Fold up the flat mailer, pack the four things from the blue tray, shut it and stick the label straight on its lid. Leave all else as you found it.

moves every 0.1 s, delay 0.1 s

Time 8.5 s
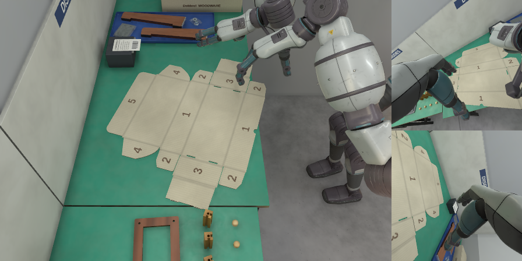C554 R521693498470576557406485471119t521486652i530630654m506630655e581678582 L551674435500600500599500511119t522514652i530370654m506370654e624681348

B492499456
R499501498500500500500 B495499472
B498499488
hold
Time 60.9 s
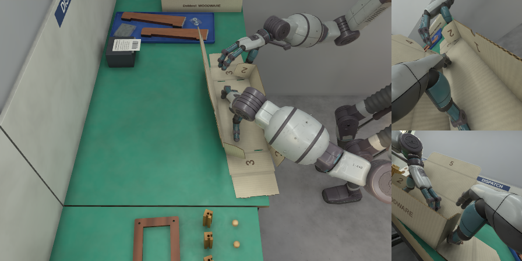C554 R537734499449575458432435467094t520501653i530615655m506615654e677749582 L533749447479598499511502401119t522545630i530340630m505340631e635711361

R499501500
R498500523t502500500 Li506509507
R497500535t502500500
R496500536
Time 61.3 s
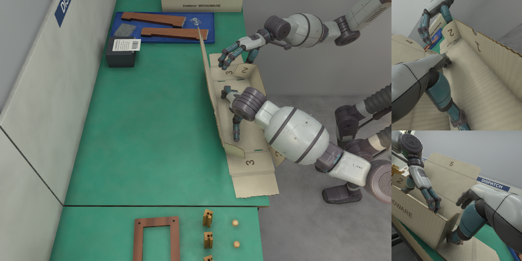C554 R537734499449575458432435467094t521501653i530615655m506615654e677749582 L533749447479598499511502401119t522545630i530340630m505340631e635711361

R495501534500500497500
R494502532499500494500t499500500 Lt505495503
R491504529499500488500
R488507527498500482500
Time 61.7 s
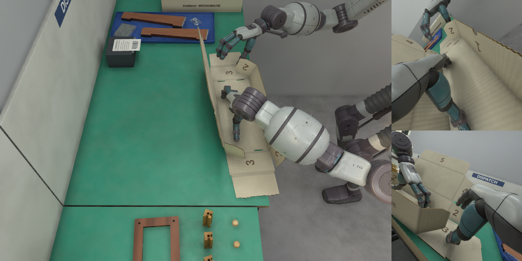C554 R536733514452576457429437468094t522500653i530615655m506615654e677742597 L533749447479598499511502401119t522545630i530340631m505340631e635711361

R486508526498499479500
R485509525498499478500e469482516
R480508521499500477500e463483508
R472508515499500477500
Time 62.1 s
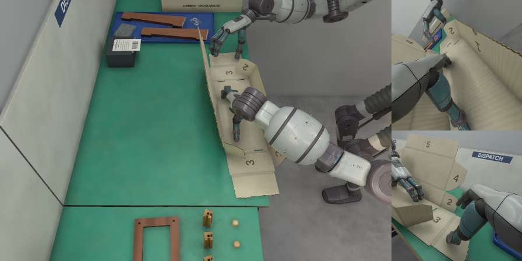C554 R532737527480587454412463469094t521500653i530615655m506615654e666734605 L533749447479598499511502401119t522545630i530340631m505340631e635711361

R460508507501499478500 Li506510506
R453509498502498479500 Lt504495503
R460506487502499483500
R475505479503499488500
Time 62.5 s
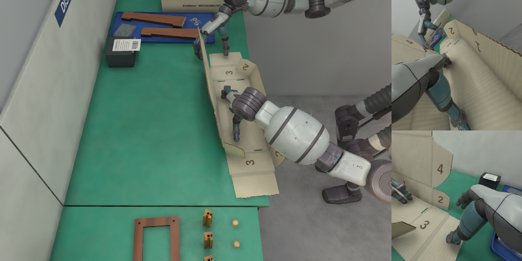C554 R516739528510589455406493466094t521500653i530615655m506615654e641726601 L533749447479598499511502401119t522545630i530340630m505340631e635711361

R492505472503499494500
R504504470502498497500
R517503481501497498500 Li505510506
R526501495501496499500
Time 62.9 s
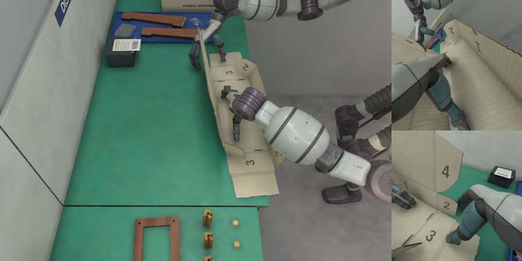C554 R516740517520589459407504464094t521500653i530615655m506615654e630723593 L533749447480598499511502401119t521545630i530340630m505340631e635711361

R532501503501495499500
R533502503501495499500 Li505510507
R530503497501494501500
R526504489501493504500 Lt504494504
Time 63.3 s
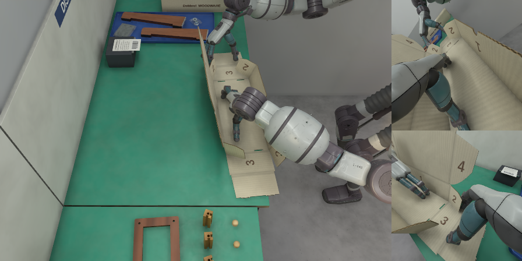C554 R530740518522590462410504458095t521500653i530617654m506615654e637725599 L533749447479598499511502401119t521545629i530340630m505340631e635711361

R521504483502493507500i500497500
R515504478502494508500
R507504475502495507500
R501504478502496506500i500498501
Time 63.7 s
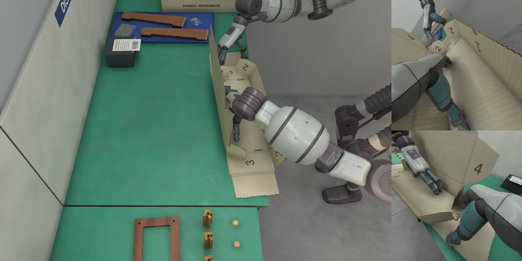C554 R539741510515593466414496450094t521500653i529615654m506615654e644728601 L533749447479598499511502401119t521545630i530340630m505340631e635711361

R498501502502499504500
R499499530503503502500 Li505510508
R499497544503505500500i501500500
R499497543503504500500i501501500
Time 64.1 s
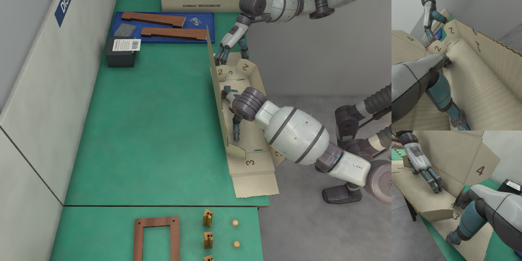C554 R539741515509595470414493450094t521500653i529614655m506615654e646728603 L533749447479598499511502401119t521545630i530340630m505340631e635711361

R498498526502502500500
hold
hold
Li505510506
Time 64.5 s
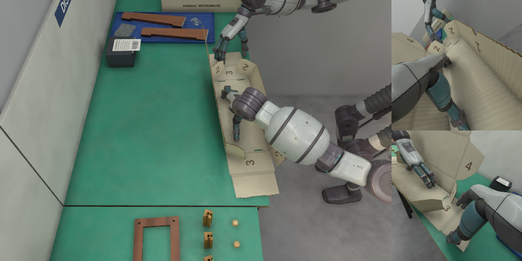C554 R539739524508596472412493453094t521500653i530615655m506615654e650725609 L533749447479598500511502401119t521545630i530340631m505340631e635711361

R500502500501501500500 L501518499
R511502503502503503500 L500510499
R523501506502505507500 L500502500500500499500t505494504
R529499508502506509500 L508498503500499496500t504494504
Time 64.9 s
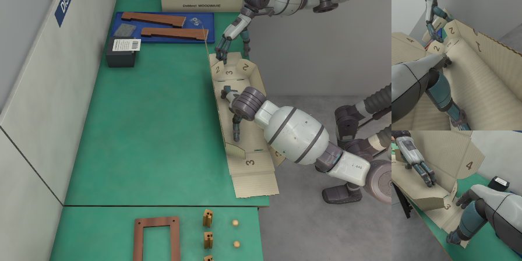C554 R542740525504596473411491455094t521500653i530615655m506615654e652725611 L533749447480598499511502401119t523544630i531341631m505340631e635711361

R531499508503507508500 L519497507500499493500
R531500507503507508500 L528498510500499491500t501497502i501505502
R531500508503507508500 L532500512500499489500t500500499i500501500
R531500507503506508500 L534501513500499488500t498503498i498497498
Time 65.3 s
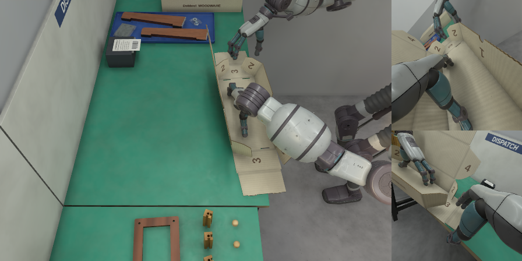C554 R555739529488597477409481464094t521500653i530615655m506615654e670727617 L542747451491600500513501401119t525539634i534350636m505340631e636711360

R531500507503506508500 L533500512500499489500t497505496i496492495
R531501508503506508500e547507497 L528500507500501493500t498505496i496492495
R531501508503507508500e549508493 L524501502500503497500t498504497
R530501507503507508500 L522502500500504499500
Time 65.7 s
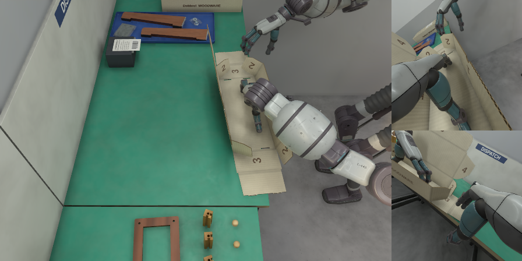C554 R568739534474595483409470472094t521500653i530615655m506615654e690729618 L556747455503600500513500401119t522543631i530342631m505340631e638712359

R528501506503506508500 L521501500500505499500
R517501504502504505500 L521500500500505499500
L518500499499505500500
R499502500 L498494493494505502500
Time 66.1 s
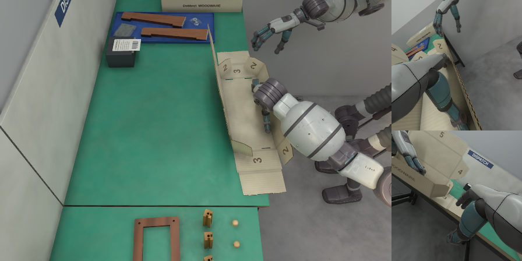C554 R577738536464592488410462479094t521500653i530615655m506615654e709731615 L565747455504600500506499400119t521545630i530341631m505340631e642712356

L476486486487505505500
L467482483484506506500
L467482482484506506500
L467482481484506507500
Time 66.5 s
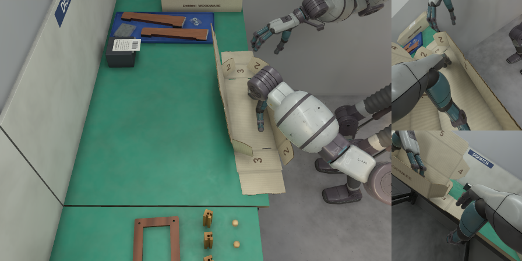C554 R577739536464593488410462478094t521500653i530615655m506615654e709731615 L556741448496598481498481402119t521545630i530341631m505340631e634706357

L467482481483506507500
L467482482483505507500
L469483483485505507500
L481490489490503504500
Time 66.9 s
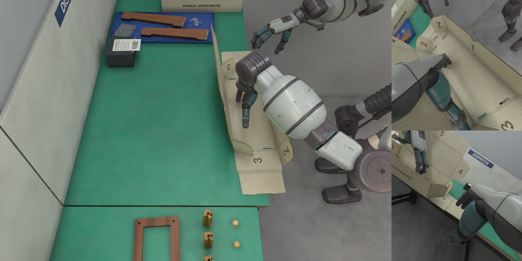C554 R577738536464593488410462478094t521500653i530615655m506615654e709731615 L541733438484590459494457410119t521545630i530341631m505340631e622697361

R501500500 L494497497
hold
hold
hold
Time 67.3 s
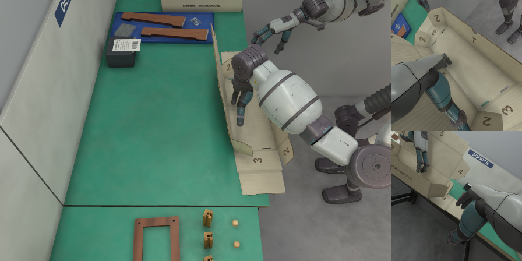C554 R577738536464593488410462478094t521500653i530615655m506615654e709731615 L538731436481587454493452413119t521545630i530341631m505340631e618694362

hold
L501500500
R501500500 L502498500
R502499500 L502498500
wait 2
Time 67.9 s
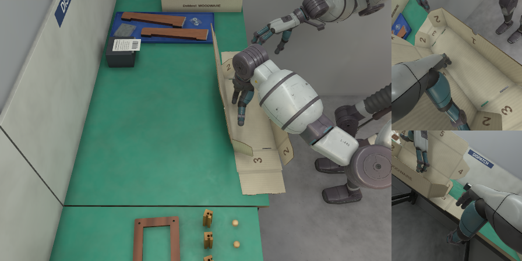C554 R577738536464593488410462478094t521500653i530615655m506615654e709731615 L538730436481587454493452413119t521545630i530341631m505340631e618694362

L500501498
L502503486500499500500
L504505475500497500500
L504507475499496500500
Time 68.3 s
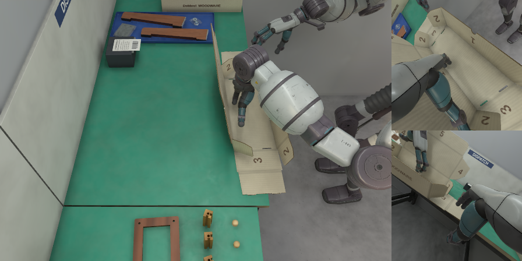C554 R577738536464593488410462478094t521500653i530615655m506615654e709731615 L539731434482586453494452413119t521545630i530341631m505340631e619694361

L502509483498497500500
L500512493497499500500
L500513500497500500500
L502508502498500500500
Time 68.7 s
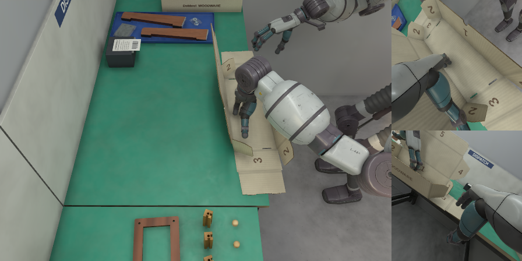C554 R578738536464593488410462478094t521500653i530615655m506615654e709731615 L540735426484585451497449414119t521545630i530341630m505340631e624694356

L504508500i500498499
L505508499i502497499
L506507500i504496498
L506506500i505496499
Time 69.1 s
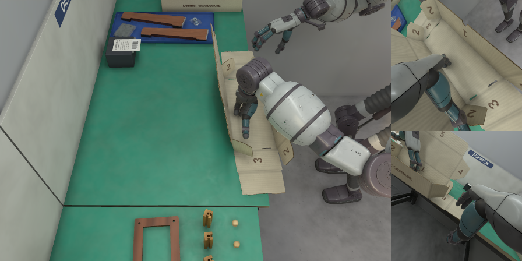C554 R578738536464593488410462478094t521500653i530615655m506615654e709731615 L541735427484586452498451413119t521545630i526343631m505340631e625695356

L505506499i506497499
Li506498500
L502506499i506499501
Li506500501
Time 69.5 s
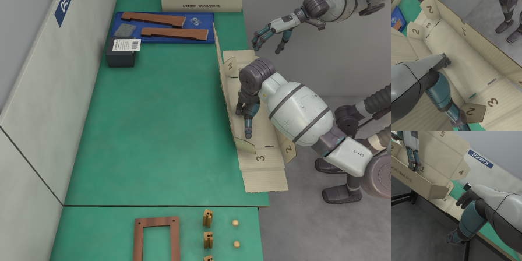C554 R578738536464593488410462478094t521500653i530615655m506615654e709731615 L543736427484586452498451413119t521545630i528339629m505340631e626695355

Li507500501
R501502501500500501500 Li507501501
R512512504500501506500e528489507 L500507503493500499500
R524523507499502511500e552479509 L499508506491500499500i506501502
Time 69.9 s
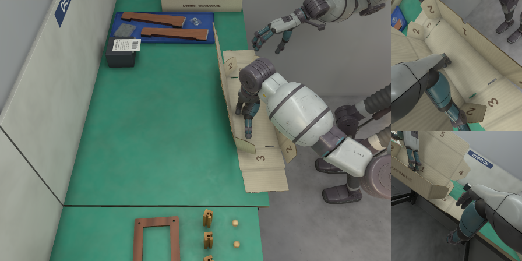C554 R578739537462592488411461479094t521500653i530615655m506615654e710731615 L543735427484586452499452413119t521545630i530339629m505340631e626695355

R526531509499502513500e562486494 L499509506i505501502
R519538508500503512500e561502469 Le492499507
R510545507500505509500
R502549506500506506500 Li503496498
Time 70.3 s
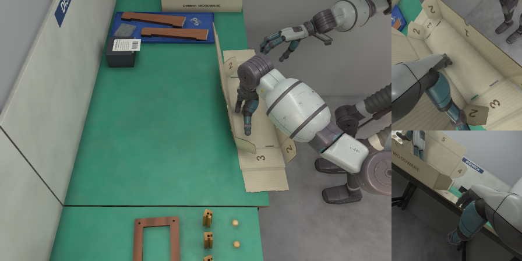C554 R587753541446584489418445483094t521500653i530615655m506615654e734726612 L543735429485586451498450413119t521545630i532343632m505340631e623695357

R492547505500505504500 L500511499i502496498
R480539503500504504500 Li502496498
R474525501 Li501496498
R474506500499501501500 Li501495498
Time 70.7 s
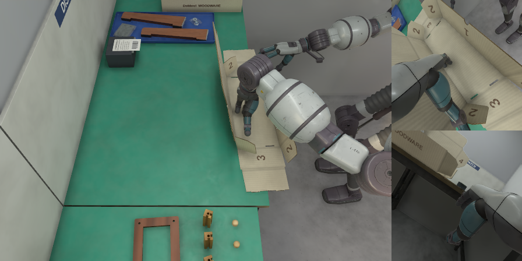C554 R582771542440580492421440489094t521500653i530615655m506615654e743736591 L543735429485586451498450413119t521545630i532342631m505340631e623695357

R481486500499501501500
R491471499500502500500 Li500496498
R496462499
R497460499500502500500e490497515
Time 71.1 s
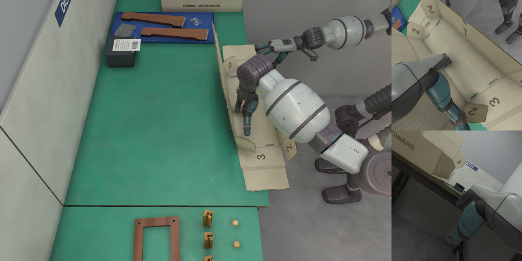C554 R576763542439579493422439491094t521500653i530615655m506615655e737739590 L543735429485586451497450413119t521545630i531340630m505340631e623695357

R495461495499502500500e488500509
R492460488497502501500m499501500e484507498
R489460482496504501500e481515484 Li502498500
R489464479496506501500i500501499 Li502499501
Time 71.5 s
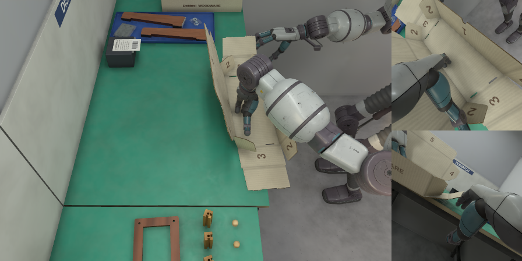C554 R574745538438578492422438495093t521500653i530613655m506615655e731740593 L542735429485586451498450413119t521545630i529339629m505340631e623695357

R492468476496510501500i500503499e482525453
R496476474496515499500m501500500e482526444 Li503500501
R498480473496519498500i500503499e479523439
R499482473496522498500e475520438 Li504501501
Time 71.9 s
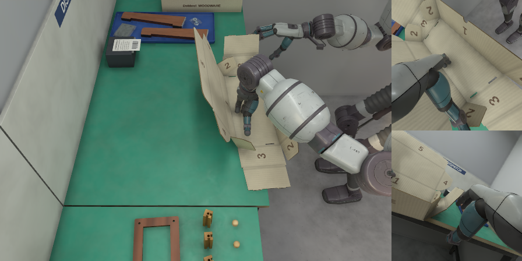C554 R572734529437578497422438510094t521500653i530615655m505615655e724750575 L543735429485586451498450413119t521545630i528338630m505340631e623695357

R499484473497522498500e470516442
R498486472499521499500e466512450
R496489470501519501500i500501500e463508464 L497510499492503498500i505501502
R493493469503517504500e460505478 L491511500492509495500i505502502
